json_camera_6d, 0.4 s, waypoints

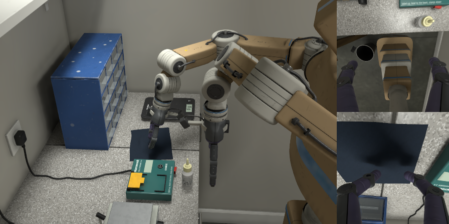R -63 101 1300, -25 83 50, 6 53 -85, 42, tips 0 -30 146, 0 28 147. L 118 134 976, 2 84 54, 8 -54 84, 126, tips 0 75 146, 0 -74 147. Camera 836, -2 -84 -54
{"right": {"position": [-0.063, 0.101, 1.300], "rotation": [0.965, 0.184, 0.186, 0.063, 0.527, -0.847], "gripper": 0.042, "thumb": [0.000, -0.030, 0.146], "index": [0.000, 0.028, 0.147]}, "left": {"position": [0.118, 0.134, 0.976], "rotation": [-0.996, -0.029, 0.079, 0.082, -0.539, 0.838], "gripper": 0.126, "thumb": [0.000, 0.075, 0.146], "index": [0.000, -0.074, 0.147]}}

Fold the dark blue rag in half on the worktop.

{"right": {"position": [-0.060, 0.139, 1.287], "rotation": [0.964, 0.172, 0.201, 0.073, 0.558, -0.826], "gripper": 0.043, "thumb": [0.000, -0.030, 0.146], "index": [0.000, 0.029, 0.147]}, "left": {"position": [0.118, 0.134, 0.976], "rotation": [-0.997, -0.030, 0.078, 0.082, -0.540, 0.838], "gripper": 0.126, "thumb": [0.000, 0.075, 0.146], "index": [0.000, -0.074, 0.147]}}
